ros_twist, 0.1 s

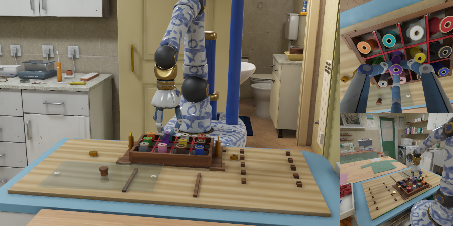R 386 -64 92, 0 -1 -100, 70 71 -1, 22, tips 0 -19 146, 17 9 146, -16 9 145. Base. Camera 1688 158 501, -96 -15 -25, -16 99 1

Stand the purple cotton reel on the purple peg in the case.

twist: {linear: {x: 0.002, y: -0.003, z: -0.071}, angular: {x: 0.00, y: 0.00, z: 0.00}}
gripper: {position: 0.007}
thumb: {thumb_x: 0.000, thumb_y: 0.000, thumb_z: 0.000}
index: {index_x: 0.000, index_y: 0.000, index_z: 0.000}
middle: {middle_x: 0.000, middle_y: 0.000, middle_z: 0.000}
cmd_vel: {linear: {x: 0.000, y: 0.000}, angular: {z: 0.00}}
